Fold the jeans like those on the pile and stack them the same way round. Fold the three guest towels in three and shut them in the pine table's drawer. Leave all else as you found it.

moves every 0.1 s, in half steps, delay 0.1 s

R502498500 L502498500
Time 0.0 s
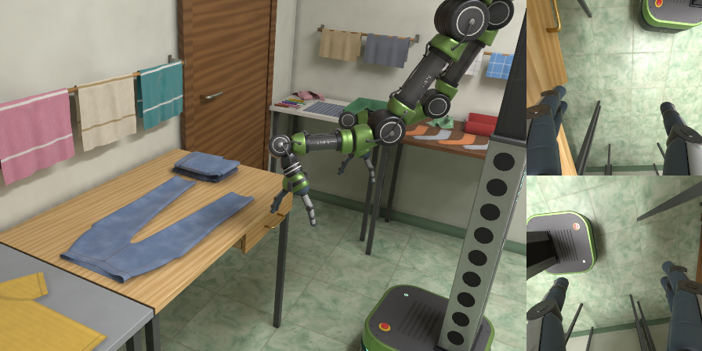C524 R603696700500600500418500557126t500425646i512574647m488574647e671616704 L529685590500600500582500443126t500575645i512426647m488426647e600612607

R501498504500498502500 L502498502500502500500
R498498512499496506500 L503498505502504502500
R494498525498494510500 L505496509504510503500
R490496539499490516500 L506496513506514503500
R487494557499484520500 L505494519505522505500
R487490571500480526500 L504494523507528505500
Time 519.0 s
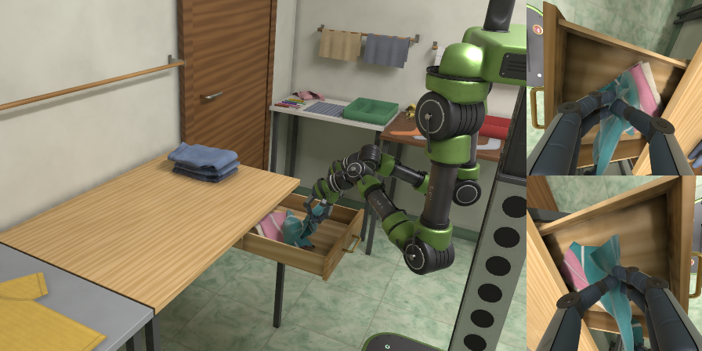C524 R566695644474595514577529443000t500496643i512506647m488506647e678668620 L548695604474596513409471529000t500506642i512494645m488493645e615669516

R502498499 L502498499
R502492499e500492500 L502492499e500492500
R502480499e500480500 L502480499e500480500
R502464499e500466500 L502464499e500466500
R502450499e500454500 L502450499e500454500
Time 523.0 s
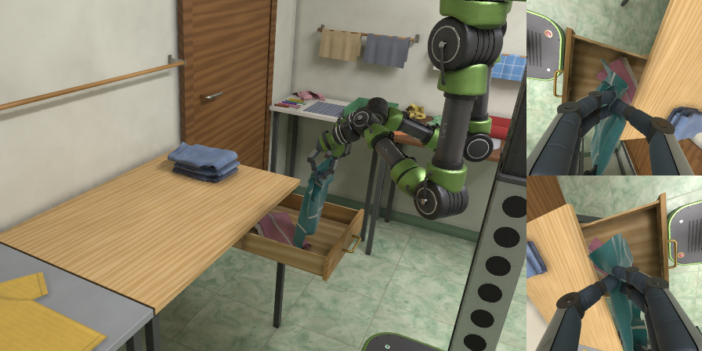C524 R566654644474595514577529443000t500496643i512506647m488506647e678627620 L548654604474596513409471529000t500506642i512494645m488493645e615628516

hold
hold
hold
hold
hold
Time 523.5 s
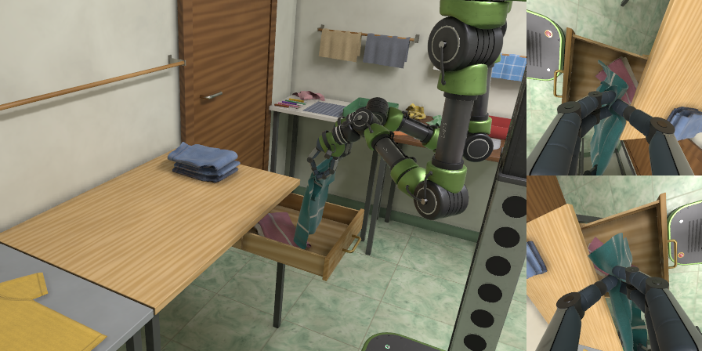C524 R566654644474595514577529443000t500496643i512506647m488506647e678627620 L548654604474596513409471529000t500506642i512494645m488493645e615628516

hold
hold
hold
hold
hold
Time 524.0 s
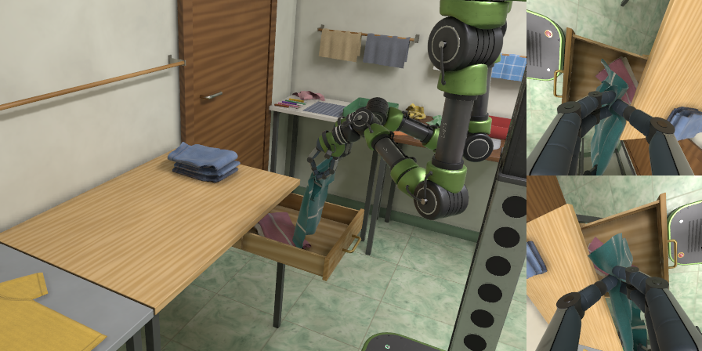C524 R566654644474595514577529443000t500496643i512506647m488506647e678627620 L548654604474596513409471529000t500506642i512494645m488493645e615628516

hold
hold
hold
hold
hold
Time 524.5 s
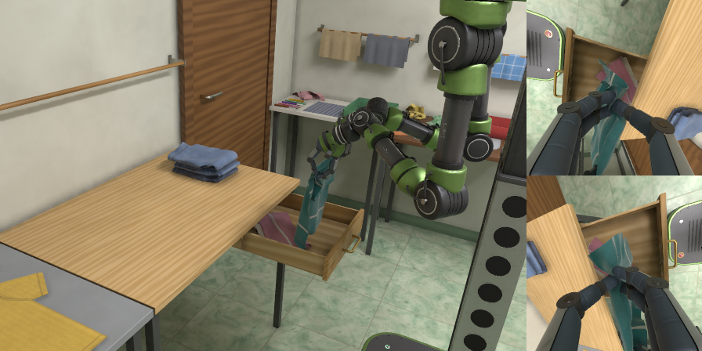C524 R566654644474595514577529443000t500496643i512506647m488506647e678627620 L548654604474596513409471529000t500506642i512494645m488493645e615628516

R506498499 L505498497
R510498497 L510498497
R516498496 L516500496
R524500494 L521500496
R531502495 L527500495
